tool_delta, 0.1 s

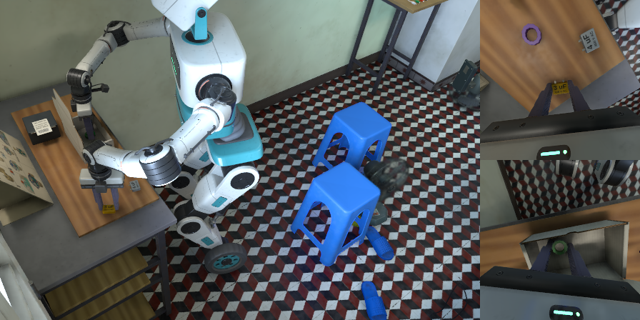R -492 1177 1217, 0 100 0, 29 0 -96, 39. L -350 1181 870, 0 100 0, 100 0 10, 40. Base. Camera 1923, 6 73 69, 100 -8 0

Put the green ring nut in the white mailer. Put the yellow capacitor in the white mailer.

R500500503500500500513 L500500500500500500490 B500500500
